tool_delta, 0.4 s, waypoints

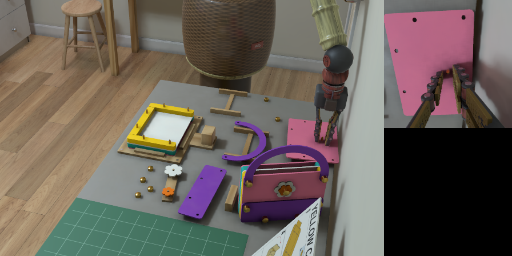R 421 929 1288, -1 100 1, 98 1 -20, 19. Base. Camera 973, 0 57 82, 100 0 0

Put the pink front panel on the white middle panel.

R500500500500500500481 B500500500
